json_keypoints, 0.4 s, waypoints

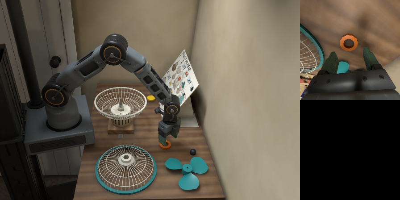R 509 -178 63, 0 -1 -100, 91 41 0, 68. Base. Camera 96 -1012 901, 29 77 -56, 95 -32 5
{"arm": {"points": [509.2, -177.6, 183.1, 468.8, -196.3, 63.3, 549.0, -160.3, 62.9]}, "base": [0.0, 0.0, 0.000]}

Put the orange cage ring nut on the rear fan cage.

{"arm": {"points": [503.9, -167.2, 138.7, 463.6, -186.0, 18.9, 543.8, -149.9, 18.6]}}
